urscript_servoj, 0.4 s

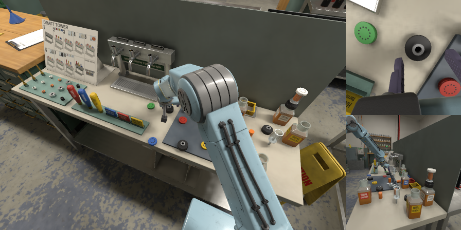R joints -52 48 -6 86 -8 29 7, 504 484 870, 30 22 -93, 59 -81 0, 62. Torso joints 489. Base. Camera 10 216 1472, 59 26 -77, 41 -91 0
servoj([-0.9132, 0.8349, -0.1013, 1.5013, -0.1449, 0.5069, 0.1159])
rq_move(36)
set_torso([0.489])
set_base([0.000, 0.000, 0.0000])

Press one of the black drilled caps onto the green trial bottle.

servoj([-0.9031, 0.8891, -0.0963, 1.4620, -0.1400, 0.4888, 0.1174])
